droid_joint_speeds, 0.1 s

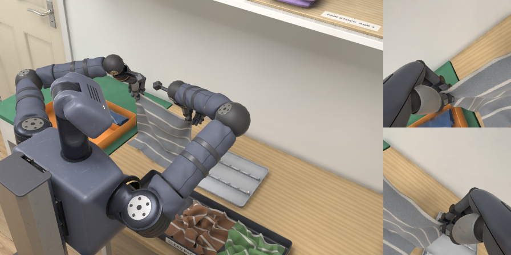R joints 120 12 -116 94 80 -61 83, 577 23 217, 1 0 -100, 100 7 1, 0, tips 15 45 123, 22 53 126, 2 47 124, -12 47 121, -28 49 109. L joints 86 61 -73 112 62 -81 54, 561 272 217, 2 0 -100, -100 -7 -2, 0, tips 16 -48 124, 22 -56 127, 4 -48 124, -12 -47 122, -28 -49 109. Torso joints 625. Camera -437 -707 1183, 64 45 -62, 61 -79 5

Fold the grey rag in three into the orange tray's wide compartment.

[-0.19, -0.08, -0.07, -0.24, -0.17, 0.13, -0.05, 1.00, 0.000, 0.000, 0.000, 0.000, 0.000, 0.000, 0.000, 0.000, 0.000, 0.000, 0.000, 0.000, 0.000, 0.000, 0.000, -0.16, -0.09, -0.06, -0.18, -0.20, 0.23, -0.04, 1.00, 0.000, 0.000, 0.000, 0.000, 0.000, 0.000, 0.000, 0.000, 0.000, 0.000, 0.000, 0.000, 0.000, 0.000, 0.000, 0.000]
